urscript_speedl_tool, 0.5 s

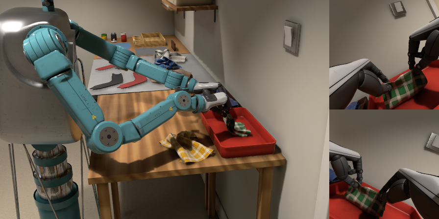R 204 509 1242, 46 77 44, 84 -54 7, 0, tips 13 40 125, 16 53 126, 6 45 64. L 212 521 1335, 52 77 -36, -84 54 -6, 0, tips 17 -37 124, 20 -52 126, 6 -45 63. Base. Camera 603, -1 37 93, 100 3 0

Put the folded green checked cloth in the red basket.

speedl(in_tool([-0.009, -0.044, 0.020, 0.13, -0.02, 0.10]), a=5) # right
rq_move(255) # right
set_thumb([0.000, 0.000, 0.000]) # right
set_index([0.000, 0.000, 0.000]) # right
set_middle([0.000, 0.000, 0.000]) # right
speedl(in_tool([-0.008, 0.037, 0.018, -0.14, 0.01, -0.04]), a=5) # left
rq_move(255) # left
set_thumb([0.000, 0.000, 0.000]) # left
set_index([0.000, 0.000, 0.000]) # left
set_middle([0.000, 0.000, 0.000]) # left
set_base([0.000, 0.000, 0.000])
